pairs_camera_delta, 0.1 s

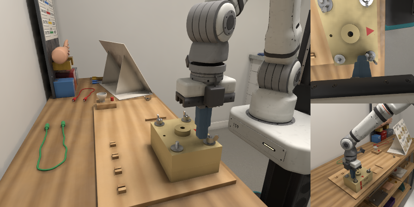R 103 63 440, 1 94 35, 96 -11 25, 0. Camera 328, 0 -94 -35

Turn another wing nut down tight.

position x=+7 y=-7 z=+19 rotation rx=+0.0 ry=-4.2 rz=-1.6
